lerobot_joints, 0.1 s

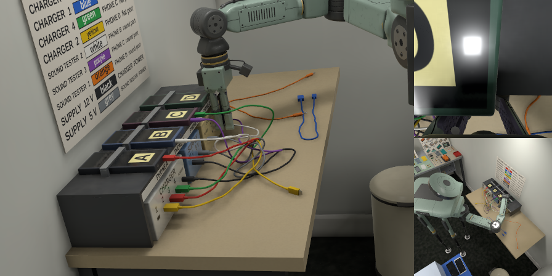R joints 21 94 -85 108 96 -93 41, 627 259 847, 0 0 -100, 72 -70 0, 15. Torso joints 619. Base. Camera -564 892 1360, 83 -40 -38, -49 -86 -17
{"j1.pos": 21.4, "j2.pos": 94.3, "j3.pos": -84.9, "j4.pos": 107.9, "j5.pos": 95.6, "j6.pos": -93.5, "j7.pos": 41.3, "grip.pos": 13, "t1.pos": 618.7, "forward.pos": 0.0, "left.pos": 0.0, "turn_left.pos": 0.0}

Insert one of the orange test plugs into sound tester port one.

{"j1.pos": 21.6, "j2.pos": 94.7, "j3.pos": -84.2, "j4.pos": 108.2, "j5.pos": 96.3, "j6.pos": -94.0, "j7.pos": 40.9, "grip.pos": 35, "t1.pos": 618.7, "forward.pos": 0.0, "left.pos": 0.0, "turn_left.pos": 0.0}
